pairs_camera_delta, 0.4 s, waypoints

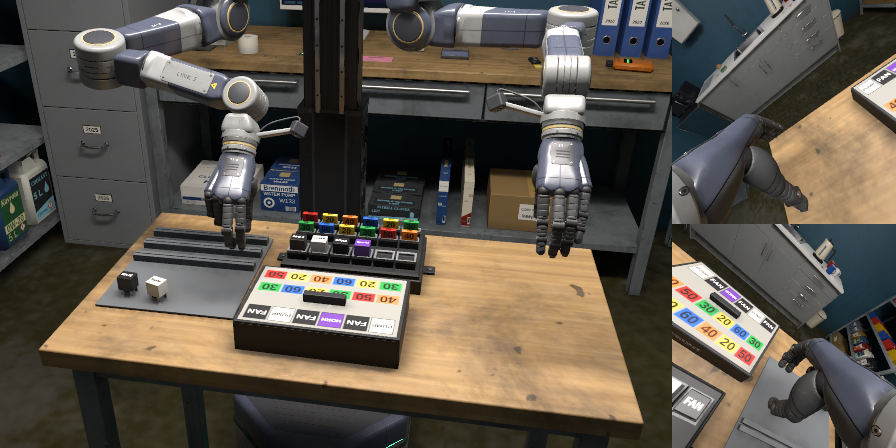R -165 17 1206, -1 89 45, -16 44 -88, 48, tips 15 15 124, 24 78 125, 7 78 125, -10 41 65, -21 39 60. L 317 8 1058, -1 88 47, 17 -46 87, 96, tips 15 12 123, 21 -106 124, 4 -106 125, -13 -107 122, -28 -104 102. Base. Camera 1566, 0 -89 -46

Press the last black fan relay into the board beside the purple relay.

R: position x=-160 y=+13 z=-18 rotation rx=+0.6 ry=+2.2 rz=+1.0 grip=+1 thumb thumb_x=+0 thumb_y=+0 thumb_z=+1 index index_x=+0 index_y=+0 index_z=+0 middle middle_x=+0 middle_y=+1 middle_z=+0 ring ring_x=+0 ring_y=+0 ring_z=+0 little little_x=+0 little_y=+0 little_z=+0 | L: position x=+0 y=+0 z=+0
